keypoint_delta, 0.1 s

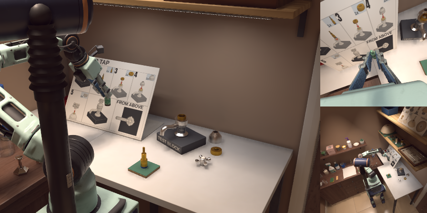R -213 499 1304, 35 82 44, 79 -1 -61, 16. Base. Camera 689, 0 39 92, 100 0 0

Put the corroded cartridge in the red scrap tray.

R458507520498500497476500519 B500500500
